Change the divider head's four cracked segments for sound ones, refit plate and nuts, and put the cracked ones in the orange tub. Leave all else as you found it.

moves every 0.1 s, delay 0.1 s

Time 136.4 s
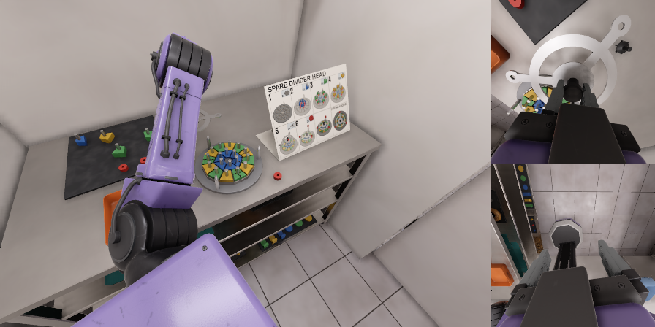C548 R591566253500600500561500421094e592530170 L438626427500600498528501596035e466549354 E552548

L489565509e488547515
L495558504
L498548501
L500531500
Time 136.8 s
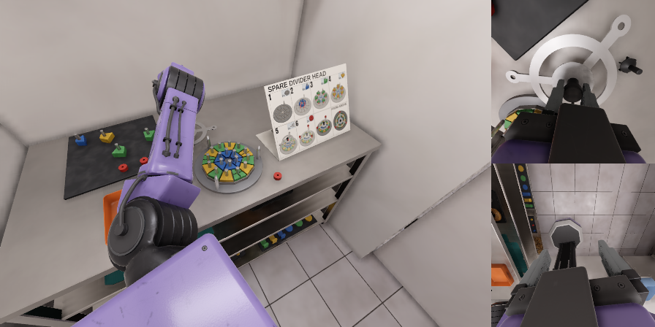C548 R591566253500600500561500421094e591530170 L433646430500600499528501596035e463563358 E552548

L501519499
L501508500
L501504500
L501501500
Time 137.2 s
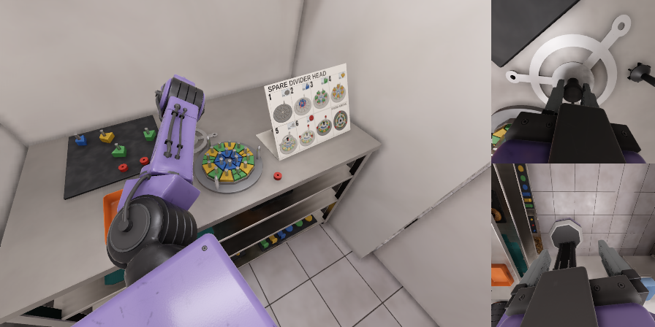C548 R591566253500600500561500421094e591530171 L434653430500600499528501596035e462567358 E552548

L501501499500500500517
hold
hold
L500500500
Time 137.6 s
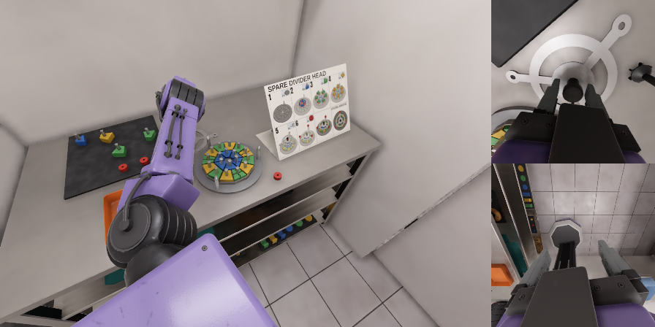C548 R591566253500600500561500421094e591530171 L434654431500600499528501596052e462567359 E552548

hold
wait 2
L500492500
L500483499
L503467496
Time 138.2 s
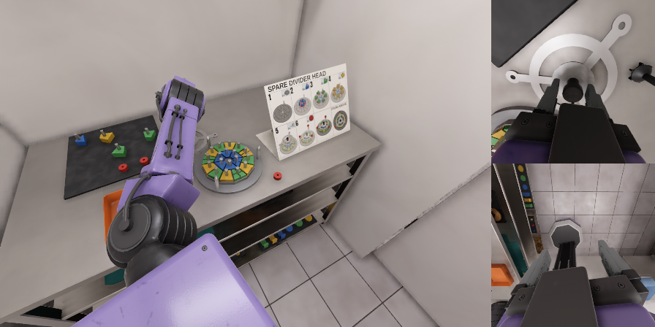C548 R591566253500600500561500421094e591530171 L434653431500600499528501596052e462565358 E552548

L507457491500500500493
L517458478
L526467465500500500489e537449481
L534480455
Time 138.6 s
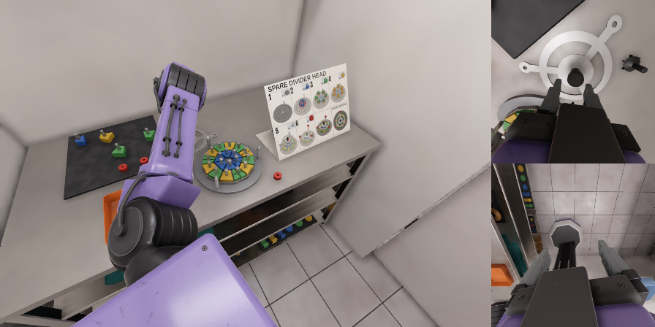C548 R591566253500600500561500421094e592530171 L437640427500600500528500596039e469551354 E552548

L537490450500499501493
L539498448
L538501447499500500495
L538503448e534474470
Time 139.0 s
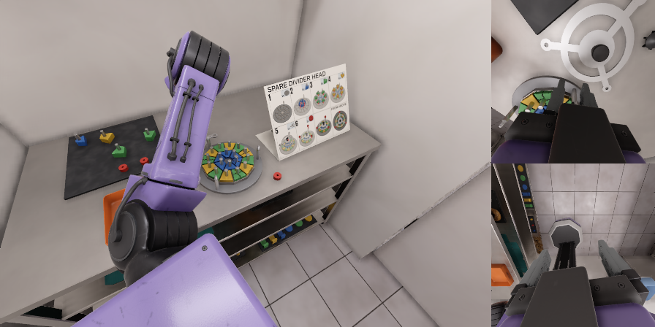C548 R591566253500600500561500421094e591530171 L447637413500600501527499596032e480540347 E552548

L536502451499500500497
L530502460499500500500
L522502470
L513502483
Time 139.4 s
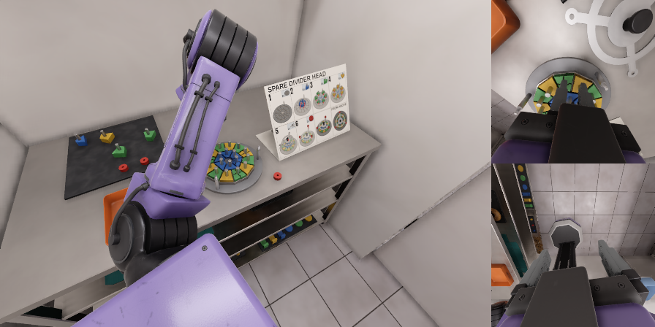C548 R591567253500600500561500421094e591530171 L460638395500600501527499596024e491531336 E552548

hold
hold
hold
hold
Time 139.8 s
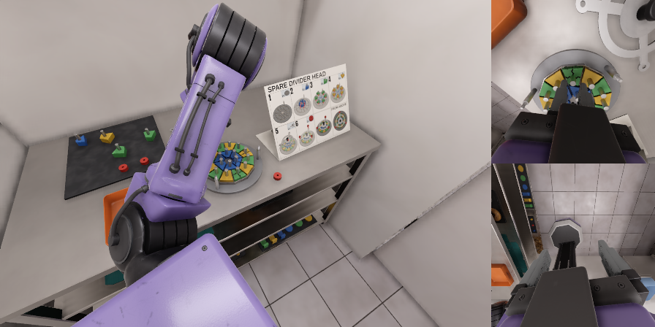C548 R591566253500600500561500421094e592530171 L462638392500600500528500596024e493530334 E552548

hold
L500507499
L500516500
L500525500
